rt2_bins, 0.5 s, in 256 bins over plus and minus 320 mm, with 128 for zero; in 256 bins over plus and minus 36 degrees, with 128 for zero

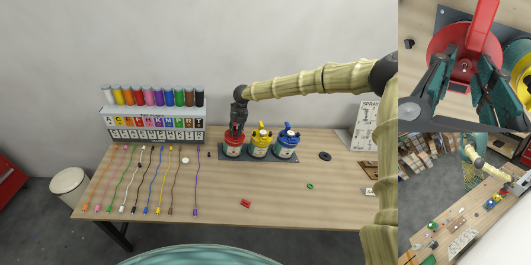R 831 -204 171, 0 0 -100, -6 -100 0, 30. Base. Camera 134 -2 818, 73 0 -69, -1 -100 0

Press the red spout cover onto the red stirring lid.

0 97 126 140 129 129 168 154 128 128 128
